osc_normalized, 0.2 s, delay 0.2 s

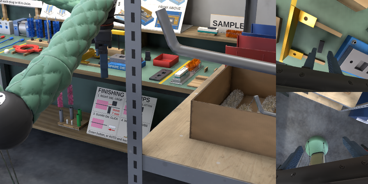R 586 -258 304, 0 0 -100, 0 -100 0, 110. L 565 698 49, 0 0 -100, 93 -36 0, 31. Base. Camera 598 -1482 726, 7 92 -38, 100 -8 -1

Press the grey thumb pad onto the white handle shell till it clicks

[0.000, 0.000, 0.000, 0.000, 0.000, 0.000, -1.00, -0.012, 0.010, -0.128, -0.001, 0.000, -0.035, 0.44, 0.000, 0.000, 0.000]
